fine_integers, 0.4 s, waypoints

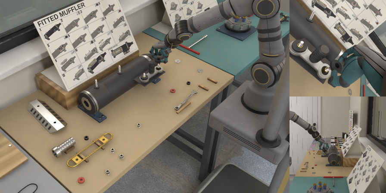R 482 137 958, 0 0 -100, 100 -1 0, 14, tips 14 20 90, 14 56 91, 5 38 53. Base. Camera -305 1087 1828, 51 -56 -66, -74 -67 0
48172,13719,95801,22296,22131,72,1429,1388,2048,9035,1444,5643,9133,527,3832,5272,0,0,0

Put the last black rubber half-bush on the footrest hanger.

47872,14088,95632,22215,22216,-72,32,1373,2254,8958,1523,5146,8952,530,3835,5263,-1,-25,1
